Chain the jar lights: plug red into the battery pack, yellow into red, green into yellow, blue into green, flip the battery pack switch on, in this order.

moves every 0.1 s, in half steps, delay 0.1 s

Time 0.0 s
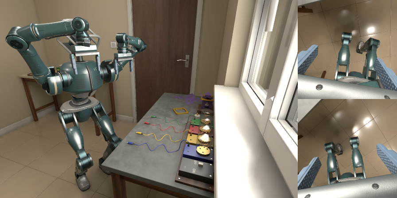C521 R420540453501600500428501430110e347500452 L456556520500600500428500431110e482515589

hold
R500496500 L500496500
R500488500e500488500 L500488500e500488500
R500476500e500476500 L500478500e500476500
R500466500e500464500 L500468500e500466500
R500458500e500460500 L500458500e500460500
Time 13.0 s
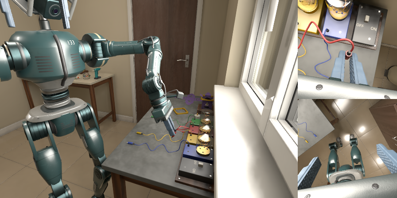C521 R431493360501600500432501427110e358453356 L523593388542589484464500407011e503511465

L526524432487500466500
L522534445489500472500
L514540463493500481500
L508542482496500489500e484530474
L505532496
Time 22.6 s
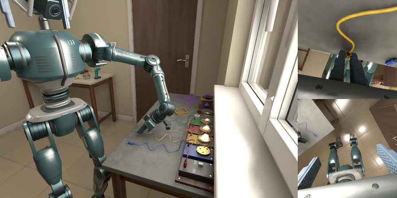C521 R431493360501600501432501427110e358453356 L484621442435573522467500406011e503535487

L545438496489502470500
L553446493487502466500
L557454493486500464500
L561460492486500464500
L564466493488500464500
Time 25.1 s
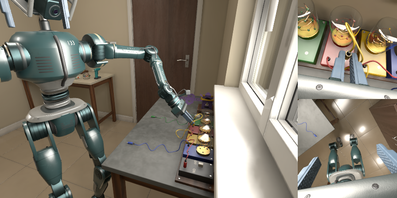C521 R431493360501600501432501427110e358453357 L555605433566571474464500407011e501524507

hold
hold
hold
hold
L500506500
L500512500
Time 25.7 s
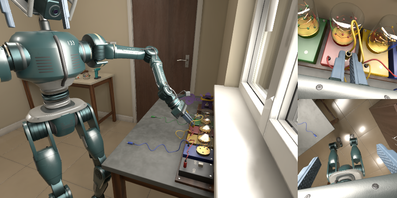C521 R431493360501600500432501427110e358453357 L555607433566571474464500407011e501525507

L499514498
L499512498
L500512500
L501512502
L500512500
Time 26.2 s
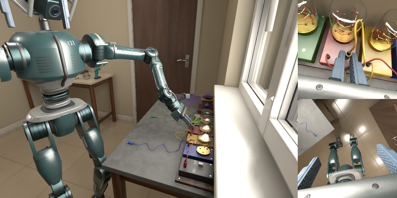C521 R431493360501600500432501427110e358453357 L555611433566571474464500407011e501527505

L498514501
L498518501
L498522501
L496526501
L496528501
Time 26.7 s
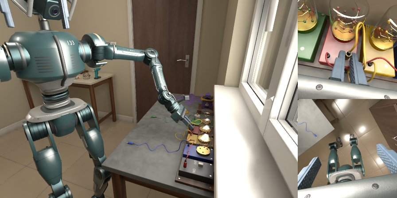C521 R431493360501600500432501427110e358453357 L555613433567570474464500407011e501528505

L496526501
hold
hold
L496516501
L498508501
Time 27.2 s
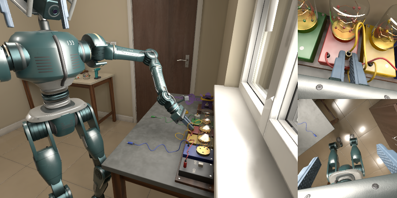C521 R430493360501600500432501427110e358453356 L555613433568569474464500407011e501529504

L500502500e502492495
L500498500e502490495
L500496500
hold
hold
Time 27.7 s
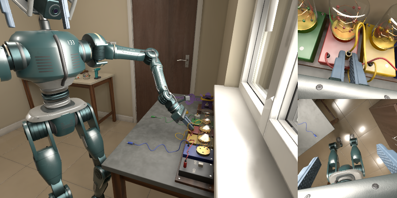C521 R431493360501600500432501427110e358453356 L555613433566571474464500407011e501528504

hold
L500498500500500500513
hold
hold
hold
hold
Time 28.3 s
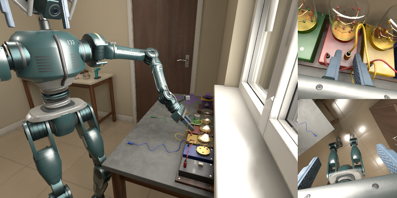C521 R431493360501600500432501427110e358453356 L556613433566571474464500407024e501528504

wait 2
L487484505
L473466514
L461450526502500506500
L452446536506500515503
L448452543509498524503
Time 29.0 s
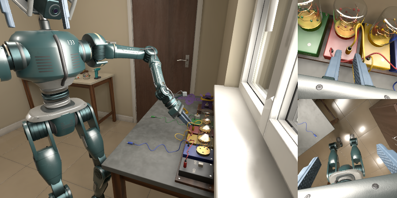C521 R431493360501600501432501427110e358453356 L550606436565572475464500407024e500524511

L446462550510498532500
L447470552512498536500
L452478553512498536504
L455486551512498536500
L457492551512498536500
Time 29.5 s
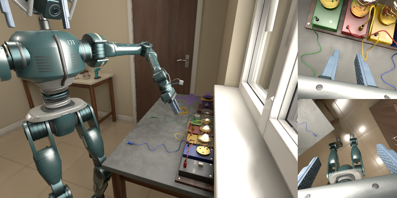C521 R431493360501600501432501427110e358453356 L538597448545587482465499406030e493518525

L461496549514498536500
L463498548513498534505
L463500548511498534500
L465504548512498536500
L467506547512498536500
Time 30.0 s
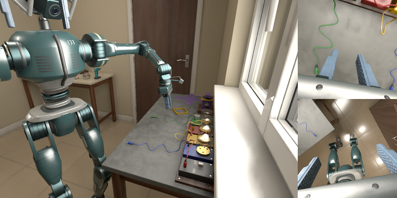C521 R431493360501600501432501427110e358453356 L525595463512599494468498405036e489517531

L467508547512498536505
L468510546513498534500
L470514544513498534500
L470516544512498536500
Re501500502 L470518544512498536503e511498485
